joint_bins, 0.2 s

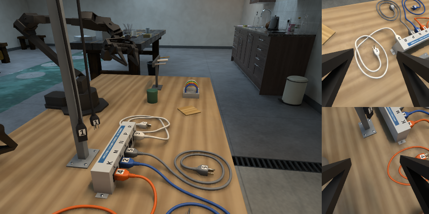R joints 47 -9 111 31 49 139, 277 -118 974, 5 63 -77, 97 -23 -12, 66. L joints -14 -41 136 41 58 130, 323 420 990, 60 -42 -68, -44 -88 17, 58. Camera 607 -347 1164, -19 89 -41, 98 21 0

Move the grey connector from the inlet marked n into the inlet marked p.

128 128 128 128 128 128 255 151 140 120 118 124 82 224
